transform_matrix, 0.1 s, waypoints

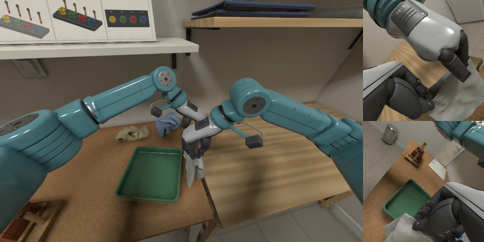R 412 -104 206, 0 0 -100, 29 96 0, 0, tips 15 34 125, 21 48 125, 6 48 126. L 493 -129 206, 0 0 -100, 29 96 0, 0, tips 15 -33 124, 21 -45 124, 5 -43 124. Base. Head -12 38. Camera 191 -18 523, 77 -16 -62, -21 -98 0
right matrix: -0.957 0.291 0.000 0.412 0.291 0.957 0.002 -0.104 0.000 0.002 -1.000 0.206; gripper: 0.000; thumb: 0.015 0.034 0.125; index: 0.021 0.048 0.125; middle: 0.006 0.048 0.126
left matrix: -0.957 0.291 0.002 0.493 0.291 0.957 -0.003 -0.129 -0.003 -0.002 -1.000 0.206; gripper: 0.000; thumb: 0.015 -0.033 0.124; index: 0.021 -0.045 0.124; middle: 0.005 -0.043 0.124
base: 0.000 0.000 0.000
head: -0.209 0.664

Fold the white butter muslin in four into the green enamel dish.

right matrix: -0.959 0.282 0.000 0.412 0.282 0.959 0.002 -0.105 0.000 0.002 -1.000 0.205; thumb: 0.019 0.068 0.110; index: 0.019 0.028 0.115; middle: 0.005 0.037 0.119
left matrix: -0.959 0.284 0.002 0.493 0.284 0.959 -0.003 -0.130 -0.003 -0.002 -1.000 0.206; thumb: 0.018 -0.060 0.113; index: 0.018 -0.028 0.115; middle: 0.005 -0.037 0.120
head: -0.212 0.664
